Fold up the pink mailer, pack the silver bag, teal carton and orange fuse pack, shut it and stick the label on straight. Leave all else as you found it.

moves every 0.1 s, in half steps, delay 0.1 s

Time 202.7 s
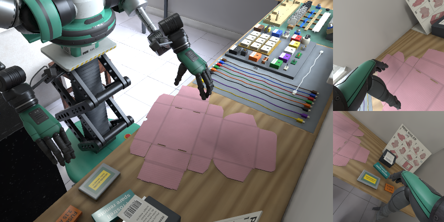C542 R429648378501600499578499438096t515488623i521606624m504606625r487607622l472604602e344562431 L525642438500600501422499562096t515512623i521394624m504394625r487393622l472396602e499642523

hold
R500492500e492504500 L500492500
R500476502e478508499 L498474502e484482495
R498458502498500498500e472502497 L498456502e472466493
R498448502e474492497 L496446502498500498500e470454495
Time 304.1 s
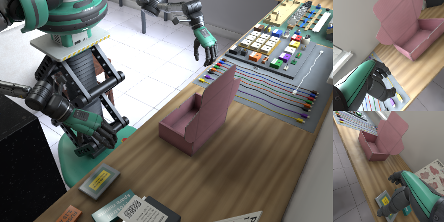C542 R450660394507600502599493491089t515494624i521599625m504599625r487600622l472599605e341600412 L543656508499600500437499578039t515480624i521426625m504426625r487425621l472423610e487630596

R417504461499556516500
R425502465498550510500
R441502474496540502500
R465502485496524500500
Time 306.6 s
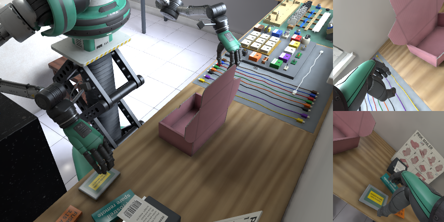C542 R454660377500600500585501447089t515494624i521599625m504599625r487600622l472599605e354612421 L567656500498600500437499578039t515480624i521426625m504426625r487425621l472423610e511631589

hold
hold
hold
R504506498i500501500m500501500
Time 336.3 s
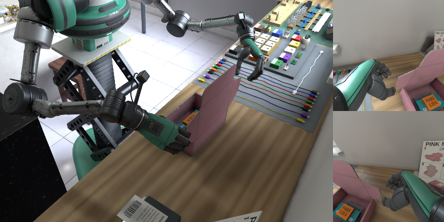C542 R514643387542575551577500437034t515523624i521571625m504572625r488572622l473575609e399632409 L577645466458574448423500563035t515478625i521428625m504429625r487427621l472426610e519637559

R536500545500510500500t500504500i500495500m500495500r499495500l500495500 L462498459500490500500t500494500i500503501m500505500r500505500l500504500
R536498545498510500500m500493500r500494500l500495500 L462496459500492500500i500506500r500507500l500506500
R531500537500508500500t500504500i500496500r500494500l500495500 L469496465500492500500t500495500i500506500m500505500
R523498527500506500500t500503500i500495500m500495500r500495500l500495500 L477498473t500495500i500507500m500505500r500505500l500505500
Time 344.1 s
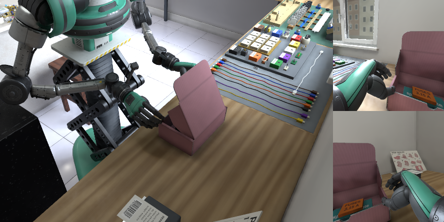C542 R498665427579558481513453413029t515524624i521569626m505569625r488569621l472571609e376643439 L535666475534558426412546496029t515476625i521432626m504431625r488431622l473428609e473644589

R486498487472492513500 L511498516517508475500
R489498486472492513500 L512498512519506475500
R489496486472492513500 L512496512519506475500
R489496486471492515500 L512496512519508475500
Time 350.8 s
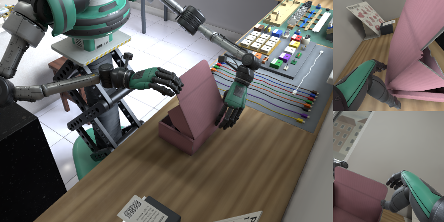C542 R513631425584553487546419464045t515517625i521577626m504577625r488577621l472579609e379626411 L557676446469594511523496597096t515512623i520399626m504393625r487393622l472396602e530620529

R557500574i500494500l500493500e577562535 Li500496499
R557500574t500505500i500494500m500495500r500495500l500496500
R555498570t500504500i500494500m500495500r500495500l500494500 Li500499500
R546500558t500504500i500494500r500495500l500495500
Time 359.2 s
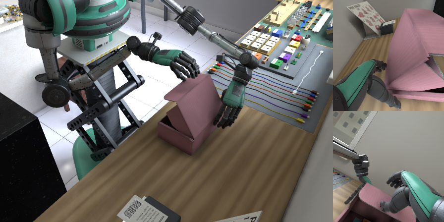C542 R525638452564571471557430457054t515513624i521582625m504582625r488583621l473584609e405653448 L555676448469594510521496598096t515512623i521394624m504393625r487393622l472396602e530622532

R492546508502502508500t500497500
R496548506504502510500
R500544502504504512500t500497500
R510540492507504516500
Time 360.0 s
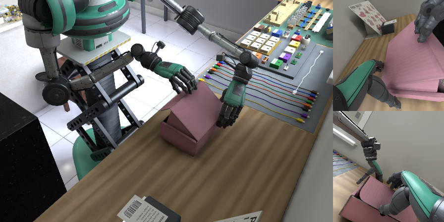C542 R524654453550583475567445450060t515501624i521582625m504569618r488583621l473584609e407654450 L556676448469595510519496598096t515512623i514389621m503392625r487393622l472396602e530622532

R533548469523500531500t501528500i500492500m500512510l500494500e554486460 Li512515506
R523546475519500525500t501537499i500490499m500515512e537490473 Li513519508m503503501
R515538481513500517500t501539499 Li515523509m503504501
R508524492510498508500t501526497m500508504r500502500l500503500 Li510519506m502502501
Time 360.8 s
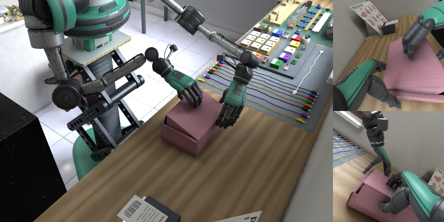C542 R528664449529595491576471443055t515508624i521577625m504579625r488580622l473582609e418651443 L557676447469595509518497598096t515512623i518394624m504394625r487393622l472396602e530622533

Rt500511500i500499500m500499500 Li508513503
Rt500514500
Rt500516500m500498500 Li507512503
Rt500517500i500499500
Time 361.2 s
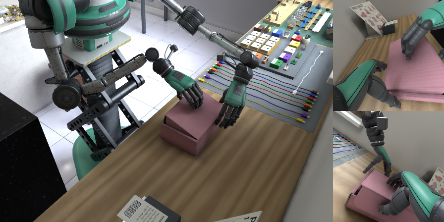C542 R529665449529595492577472442065t515503624i521582626m504583626r488582621l473585609e418651443 L557676447469595509518497598096t515512623i521397625m504394625r487393622l472396602e530622533

Rt500519500
Rt501520500 Li506512503
Rt501521500
Rt501523499
Rt501523499
Rt501524498
Rt501525498
Rt501526498
Rt501527498
Rt501528497
Rt502529497 Li505512503
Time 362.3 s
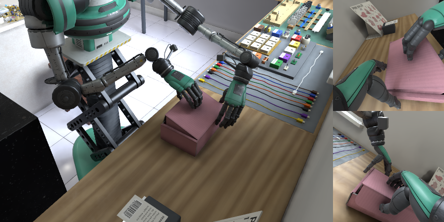C542 R528665450528596492577473442060t514507624i521582626m504582626r488582621l473585609e418651443 L557676447469595509518497598096t515512623i521397625m504394625r487393622l472396602e530622533

hold
Rt502530497
Rt502530496
Rt502531496
hold
Rt502531495
Rt502532495 Li507512503
hold
hold
Rt502532494m500498499
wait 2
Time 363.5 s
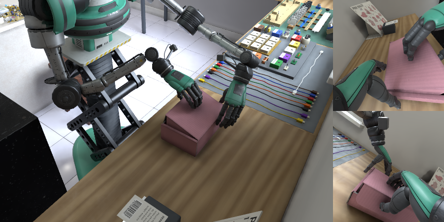C542 R528665450528596492577473442058t515510624i521582626m504583625r488582621l473585609e418652443 L557676447469595509518497598096t515512623i520397625m504394625r487393622l472396602e530622533

R510494490496500496500m500497500 Li508512503
R510486490
R512478488494498494500
R512472490494496492500 Li508513503
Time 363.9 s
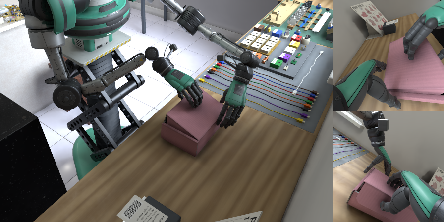C542 R528664450528596492577472443055t515512624i521582626m504582625r488582621l473585609e418651443 L557676447469595508518497598096t515512623i520396625m504394625r487393622l472396602e531622533

R512470488494496492500t502528495m500501500
R513470486492498490500
R515470485490500488500t501527495 Li509513503
R519474485490502488500t501526495
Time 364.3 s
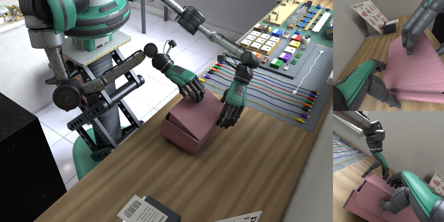C542 R530658450533594490577467446054t515513624i521582626m504581625r488582621l473585609e419651441 L557676447469595509517496598096t515512623i520397625m504394625r487393622l472396602e531622532

R519484483492502490500t501526496
R519492483492500492500t501526496
R515496483494500492500t501527496 Li510513503
Rt501528496
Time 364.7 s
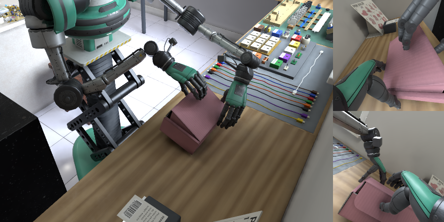C542 R532654449537592487576462447058t515509624i521582626m504582625r488582621l473585609e420651441 L557676447469594509516496599096t515512623i519397624m504394625r487393622l472396602e530622532

R511502486 Li511513503
hold
hold
Li511513503
Li512513503
hold
Rt500530496
Li512513503
hold
Li512513503
Li513513503
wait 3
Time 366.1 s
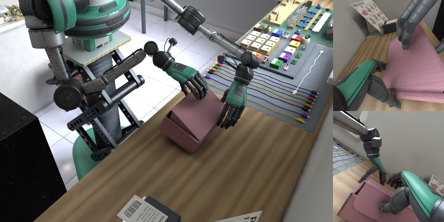C542 R532654448537592487576462447060t515507624i521582626m504582625r488582621l473585609e420651441 L558676447469594510516495599096t515512623i521397625m504394625r487393622l472396602e531622532

Li512514503
hold
Rt500531496
hold
Rt500532495
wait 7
R506504490494502496500t501532495
R502506492496502496500
R498510496498502498500t501532495
R496514498498500500500
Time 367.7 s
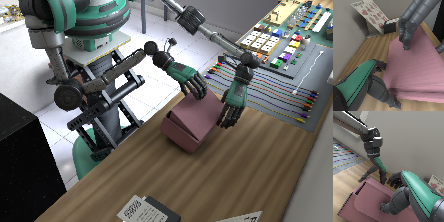C542 R531655449537592487576462447058t514508624i521582626m504582625r488582621l473585609e419651441 L557676447469594510516495599096t515512623i522397625m504394625r487393622l472396602e530622532

R496518498498500500500
R498520496500500500500
R500522496500502502500t501527496 Li508512502
R502522494500502502500e496498494 Li508511502
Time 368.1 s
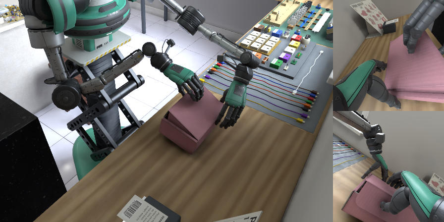C542 R529658451534593489577466446055t514512624i521582626m504582625r488582621l473585609e417651442 L557676447469595510517496598096t515512623i524399625m504394625r487393622l472396602e530622532

R502524492500500500500t501525496 Li507511502
R502524492500500500500
R502520492500502500500t501524497 Li506511502
R502512492
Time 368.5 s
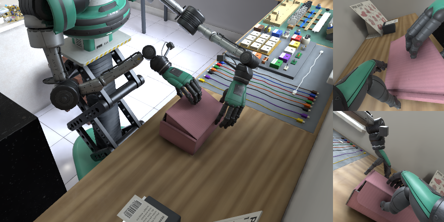C542 R527662452531595491578469446054t515513624i521582626m504582625r488582621l473585609e416651442 L557676447469595509518496598096t515512623i524399625m504394625r487393622l472396602e530622532

R498502496496500496500t501523497 Li505511502
R492490502492500490500
R488474506491500484500t500520497
R486460509489498480500t500517497 Li504511503
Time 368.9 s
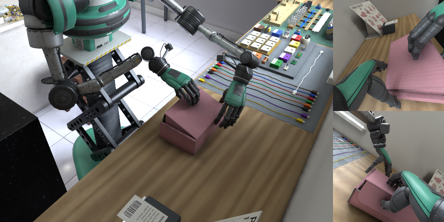C542 R526663452532594490577467446049t515518624i521582626m504582625r488582621l473585609e414652442 L557676447469595509518497598096t515512623i524400626m504394625r487393622l472396602e530622533

R486452507489498478500t500512498 Li503509502
R488452506491498478500t500505499 Li500507501
R492452506491498480500t500498500 Li499504500
R496450504491498480500t500494501e490496488 Li499501500
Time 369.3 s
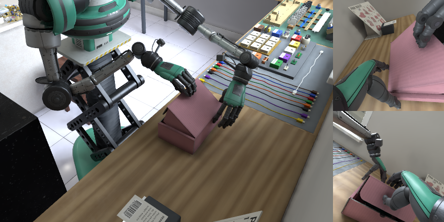C542 R523654454546587484572453449037t515530623i521582626m504582625r488582621l473585609e408652442 L556676447469594509520497598096t515512623i527406627m504394625r487393622l472396602e530622533

R498448502491498480500t500492501 Li498502501
R498450500491496480500t501490501
R500452498491496480500t500489501 Li498501500
R500454498491496480500t500490501 Li499499499
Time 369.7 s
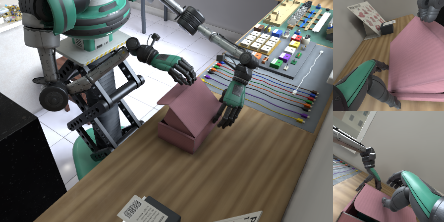C542 R523643454558579479565439454045t515522624i521582626m504582625r488582621l473585609e406651439 L556676448469594510521497598096t515512623i524406628m504394625r487393622l472396602e530622533

R502462498495498484500 Li499497499
R502472498496498488500 Li499496499
R502484498 Li498492498
Li498491498
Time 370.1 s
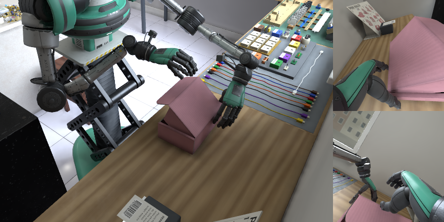C542 R523635454568570477558430459054t515512625i521582626m504582625r488582621l473585609e405651438 L555676448469594510521496598096t515512623i523404627m504394625r487393622l472396602e530622532

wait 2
Li500499500
hold
R500500500
R502500500
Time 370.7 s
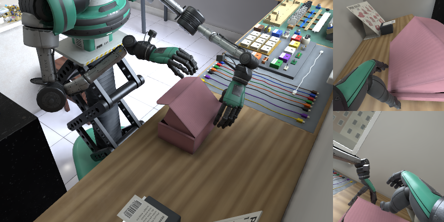C542 R524635453568569477558429459055t515512625i521582626m504582625r488582621l473585609e405651438 L555676448469594510521496598096t515512623i521395624m504394625r487393622l472396602e530622532

hold
R500500500
hold
R498500500t500497500i500503500m500503500r500503500l500502500 L498500502
R494506504t500495500i500505500m500505500r500505500l500504500 L495500514500492500500
R488516510498498500500r500505500 L493500524500486500500
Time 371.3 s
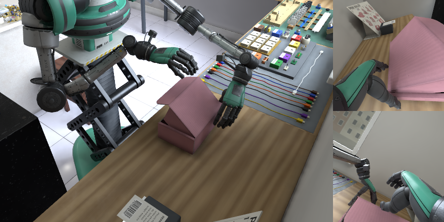C542 R524635453568569477558429459055t515512625i521582626m504582625r488582621l473585609e405651438 L555676448469594510521496598096t515512623i521395625m504394625r487393622l472396602e530622533

R479526517l500502500 L493500520
R475534519498498502500e470498499
R481540513498500502500e476498497
R492544504498502502500
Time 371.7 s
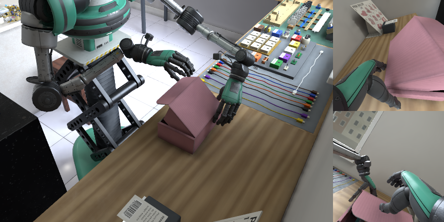C542 R520640456568569477559429461064t515508625i521587626m504587625r488587621l473589609e400650438 L554676451468594508515496599096t515512623i521395624m504394625r487393622l472396602e530625539

R504538498498502504500
R510532496500502504500 Li501498499
R514526493500502504500t500499500
R516524491500502506500t501498500
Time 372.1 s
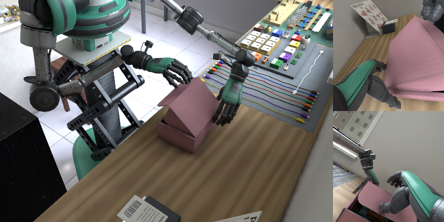C542 R520648456566570475560430461064t514508625i521587626m504587625r488587621l473589609e399650439 L554676451468594508515496599096t515512623i521395625m504394625r487393622l472396602e530625539

R518520489500504506500
R521518487498504504500
R523516485498504504500 Li501496499
R523514485500504506500
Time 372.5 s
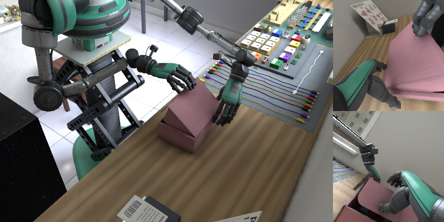C542 R523653454563573473561432460066t515506625i521587626m504587625r488587621l473589609e402651440 L554676451468594508515496599096t515512623i521396625m504394625r487393622l472396602e530625539

R521510487
R516506491500500502500 Li501497499
R508504494t500502500
R502502496500500500500
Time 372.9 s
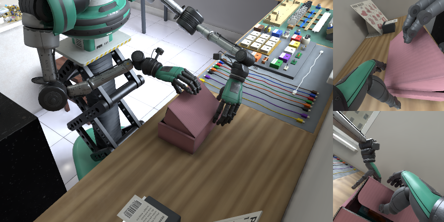C542 R527655452560575472563434458067t515505624i521587626m504587625r488587621l473589609e406651440 L554677451468594508515496599096t515512623i521394624m504394625r487393622l472396602e530625539

hold
Rt499502500 Li501500500
R502502500500500500500t499501500i500499500m500499500r500499500l500499500 Li501501500
R504504496502500502500t500506500i500498500r500494500l500494500
R508508492504500506500t500508500i500497500m500498500 Li501502501
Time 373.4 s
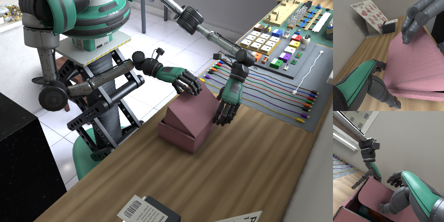C542 R528655451560575473563435458066t515506624i521587626m504587625r488587621l473589609e406651440 L554677451468594508515496599096t515512623i521392623m504394625r487393622l472396602e530625539

R512514490509500514500t500509500i500497500m500498500
R512518490513502521500i500497500m500498500r500498500l500499500e528498495
R508522492515502525500t499499500i500499500r500502500l500503500 Li502503501
R504522496517500525500t499499500m500498500r500502500l500502500
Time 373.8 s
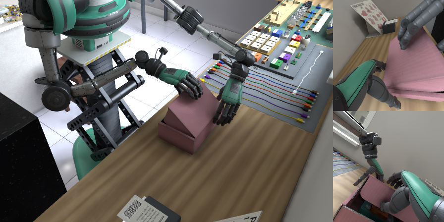C542 R529658450552583478569444454057t516512624i521583626m504584625r488581622l473583609e410651440 L554676451468594508515496599096t515512623i520392623m504394625r487393622l472396602e530625539

R500522500517500525500 Li502503501
R498520502515500525500i500499500m500498500r500499500l500499500
R496518504511498520500t500507500i500497500m500499500r500495500l500495500 Li502503501
R494516504509498514500t501511500i500496500m500498500
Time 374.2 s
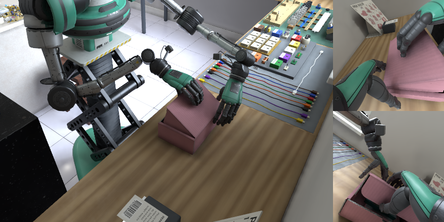C542 R529663450536593488577464448062t515507624i521584626m504584625r488583621l473585609e415651440 L554676451468594508515496599096t515512623i521393624m504394625r487393622l472396602e530625539

R496512502
Rm500497500r500499500 Li502504502
hold
hold
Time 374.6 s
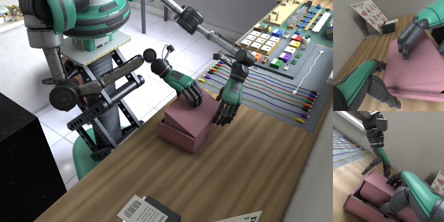C542 R528664451531595492580470448058t515510625i521582626m504585625r488581622l473580609e416651441 L554676451468594508515496599096t515512623i521393624m504394625r487393622l472396602e530625539

hold
R498504502506502512500t500504500i500498500m500498500
R498504504509504520500t500499500i500499500m500499500r500499500e532492493 Li502505501
R496502504511502522500i500501500m500501500r500501500l500501500 Li502504501
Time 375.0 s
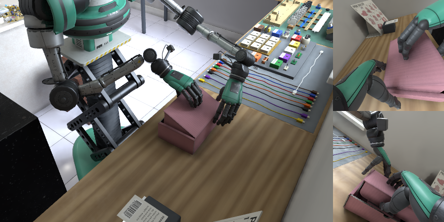C542 R528665451528596493580472447058t515510625i521582626m504585625r488582622l473580609e417651441 L554676451468594508515496599096t515512623i521394624m504394625r487393622l472396602e530625539

R494504504513500523500e531488481
R492502504515500523500t500502500i500501500r500501500l500502500e533484473
R494500502515502521500t500501500i500502500m500501500r500502500l500503500e533482471 Li502504501
R494502502513502521500t500494500i500510500m500506501r500511500l500508500e529484477 Li501504501
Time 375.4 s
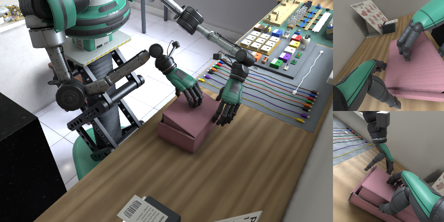C542 R526664452514599501583489445065t515506624i521584626m504588625r488583622l473581609e424648437 L554677451468594508515496599096t515512623i522396624m504394625r487393622l472396602e530625539

R492504502511500518500t500496500i500506500m499503501r500508500 Li500505501
R492504504509500514500t500492500i500508500m499508501r500510500l500509498e514492495 Li499507502
R492506504508500510500t500497500i500502500r500503500l500506498 Li499508503
R490510504506500508500t500492500i500508500m499511500r500507500l499509496 Li499509503
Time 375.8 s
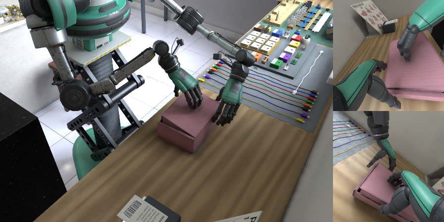C542 R525664453502600509583503444076t515502625i521592626m504594625r487592622l473590609e429646434 L554676451468594508515496599096t515512623i522398625m504394625r487393622l472396602e530625539

R490514504504502506500t500497500i500504500m499508500r500503500l499505498 Li500506501
R492516504504502506500t500493499i500505500m499513499r500508500l499507496
R494516504504500506500t500496500i500504500r500504500 Li501501500
R496516502t500494499i500506499m499511499r500506500l500506497 Li501498499
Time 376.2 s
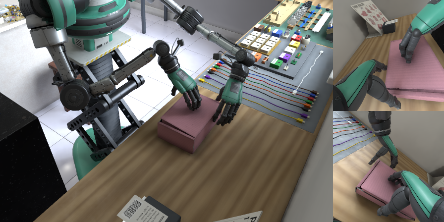C542 R523666454498599512583508444090t515495624i521598626m504603625r487599622l472597606e428646434 L554676451468594508515497599096t515512623i520404627m504394625r487393622l472396602e530625539

R496516502 Li501495498
R496516502m500506500 Li502493498
R498514500m500503500 Li502492498
R500514498m501502501 Li502492497
